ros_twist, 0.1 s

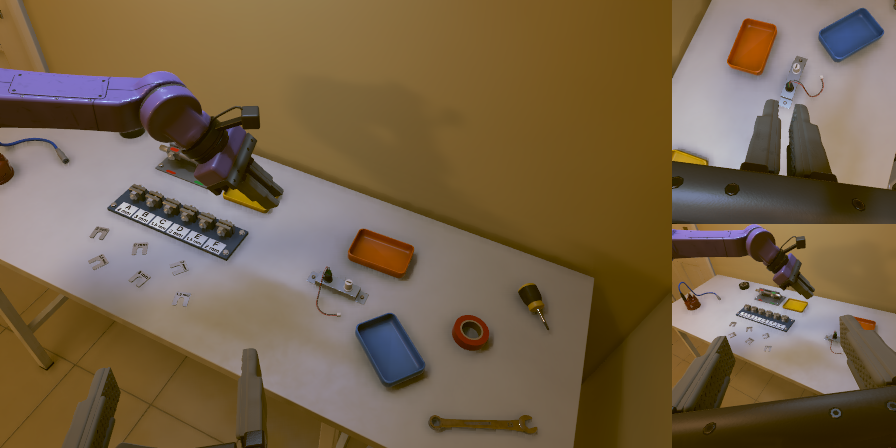R 378 -3 1231, 40 87 -28, 92 -39 8, 94. L 615 338 1021, 56 -35 -75, -69 -70 -19, 13. Camera 369 -190 1586, 40 55 -73, 85 -52 7

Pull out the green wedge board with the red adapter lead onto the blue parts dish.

right_twist: {linear: {x: 0.000, y: 0.000, z: 0.000}, angular: {x: 0.00, y: 0.00, z: 0.00}}
right_gripper: {position: 0.094}
left_twist: {linear: {x: 0.092, y: -0.023, z: -0.210}, angular: {x: 0.09, y: 0.45, z: -0.27}}
left_gripper: {position: 0.013}
